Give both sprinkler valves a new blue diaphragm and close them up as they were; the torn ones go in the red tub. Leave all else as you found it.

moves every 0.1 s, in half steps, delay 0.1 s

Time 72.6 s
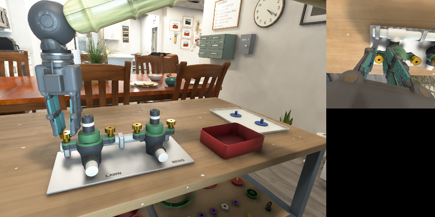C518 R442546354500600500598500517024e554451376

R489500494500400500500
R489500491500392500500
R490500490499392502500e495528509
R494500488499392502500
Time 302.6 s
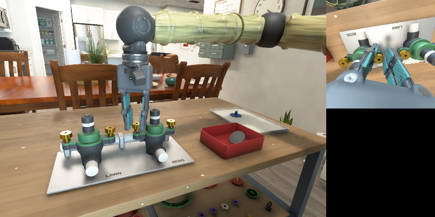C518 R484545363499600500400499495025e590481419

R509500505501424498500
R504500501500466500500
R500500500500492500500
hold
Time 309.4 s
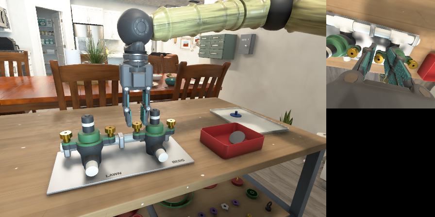C518 R483545370500600500597500525031e591466417

R495500496500448500500
R489500494500410500500
R489500491500396500500
R492500488500394500500e487530500
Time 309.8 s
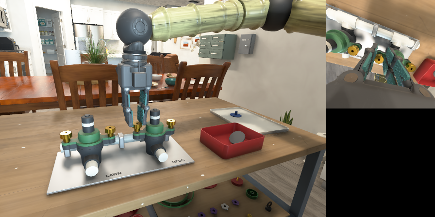C518 R482545370500600500587500550025e590468417

R494500488500394500500e495528503
R496500486498394499500e492526501
R497498487499394502500e497522503
R499498486499392502500e496520502
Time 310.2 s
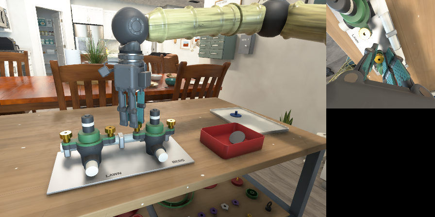C518 R480545368500600501526499596024e588473417

R501498486498392499500e496522502
R506500487498392499500
R507500488500392500500
R510498490500392500500
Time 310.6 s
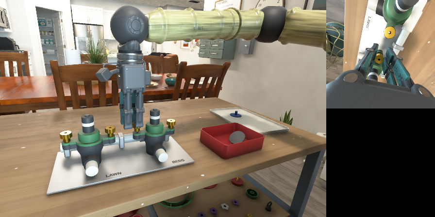C518 R480545365500600500449500586023e588477417

R512498492500392500500
R512498494500394500500e511518509
R513498497500394500500
R513498500500396500500
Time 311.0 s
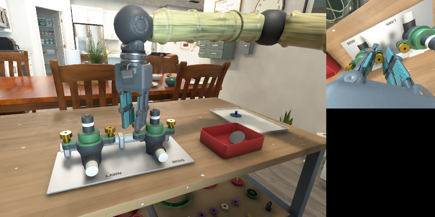C518 R483545363500600500403500523023e589480418

R513498500500396500500
R512500502498410499500
R506500502498448499500
hold
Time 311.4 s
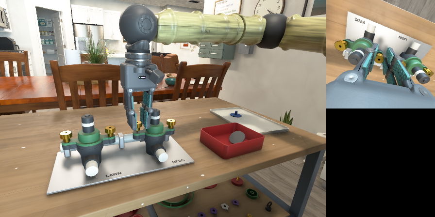C518 R485544364500600500413500451023e591482420

R501498498501498498500
R500498500
Re499510502
hold
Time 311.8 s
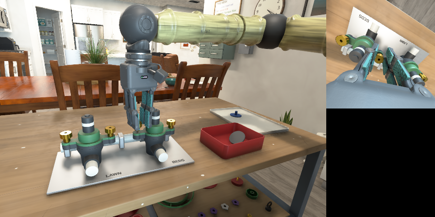C518 R486544364501600500417500444023e591482420

hold
R501488498502502501500
R500474497502508501500
R499478489500530500500
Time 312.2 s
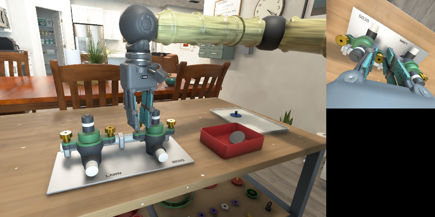C518 R486544364500600500417500445023e591483420

R499492479500556500500
R497506472500578500500
R497516469500592500500
R495520471500598500500
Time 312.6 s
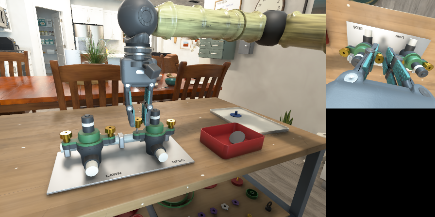C518 R485541360500600500402500480023e590479419

R496522473500600500500e485502490
R497522475500600500500
R499522476500598500500
R501522480500598500500
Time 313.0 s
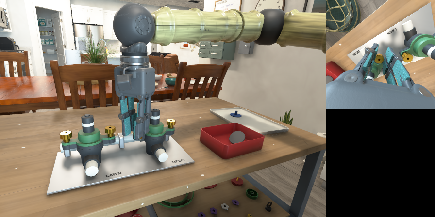C518 R485547354500600500414500551023e586479416

R502528481500598500500
R501542486500580500500e494512498
R502560491500554500500e494528501
R502564494500530500500e496532502
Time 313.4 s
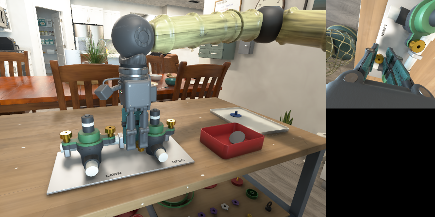C518 R485553350500600500465500594023e584478415

R503550497502512501500e494526501
R500530497e499516502
hold
R500502500
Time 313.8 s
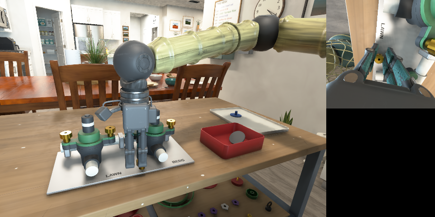C518 R485564349500600500479500598023e583484415

hold
R500500500500500500513
hold
hold
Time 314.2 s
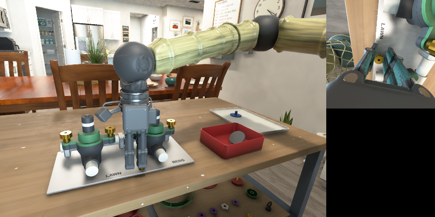C518 R485564349500600500479500598033e583484415

R500500500
hold
R500488500
R500470500500500500495
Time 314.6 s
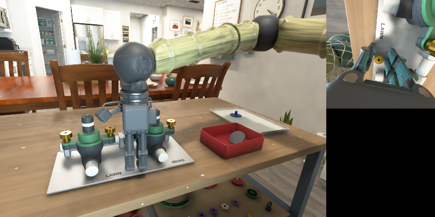C518 R485564349500600500479500598036e583484415

R500444500
R501420498
R503406503500506500500
R508402506498514499500
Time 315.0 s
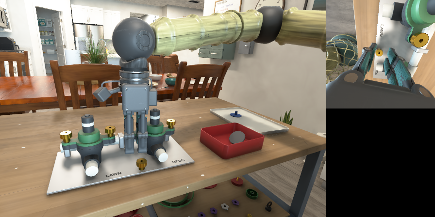C518 R485550349500600500479500598031e584477415

R519416515498534499500e529454508
R533440526500556500500e539464516
R539468534500572500500
R543486540500578500500
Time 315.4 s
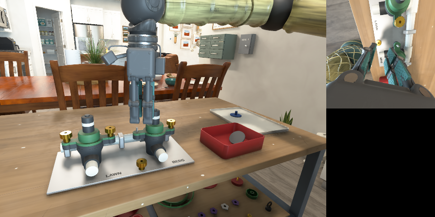C518 R490535354500600500510500599031e590467416

R543494540500580497500
R541494538500582497500
R538494539500582500500e549478516
R539496541500582500500e551480516
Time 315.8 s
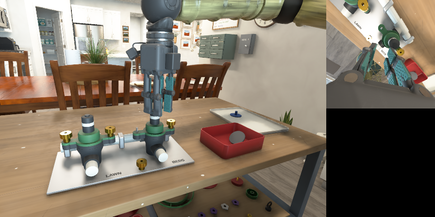C518 R499533362500600500565500576031e601461420

R536498542500578500500e547480512
R534502540501576498500e542482511
R526512531501560498500
R515524520500538500500
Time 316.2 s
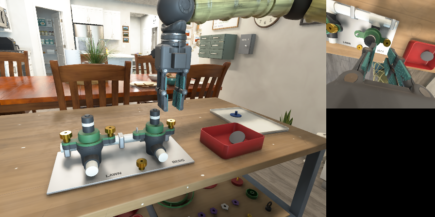C518 R507533371500600500596500529031e612457424

R507534511500518500500
R503536503
R500526500
R498510499500500500500
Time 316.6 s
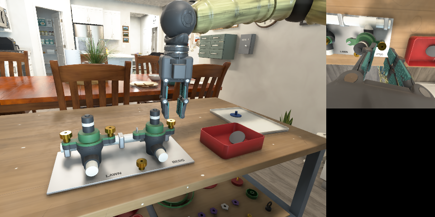C518 R508540373500600500599500516031e614458425

hold
R501500498
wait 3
R500510500
R500522500
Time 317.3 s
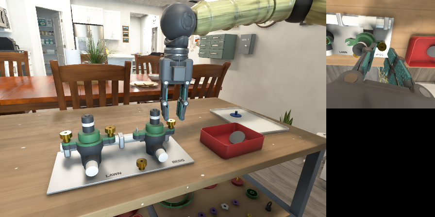C518 R508541373500600500599500516031e613459425

R501524498
R500520500
R500510500
hold
